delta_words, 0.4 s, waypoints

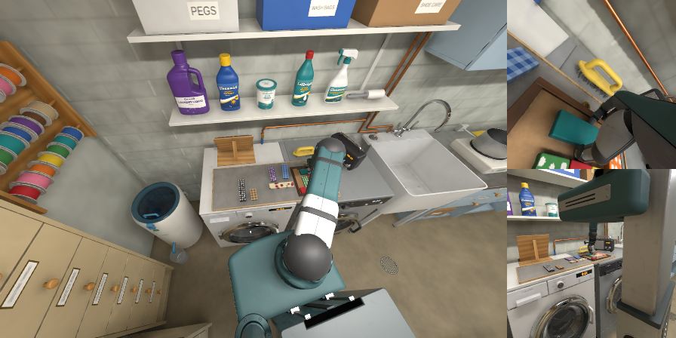R 379 928 699, 13 99 -3, 22 0 98, 26, tips 15 17 125, 15 74 125, 7 44 67. Base. Camera 958, 0 79 61, 100 0 0

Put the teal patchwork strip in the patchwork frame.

R down 1 tipaway 0 open 5t500497500i500503500m500500504 B500500500
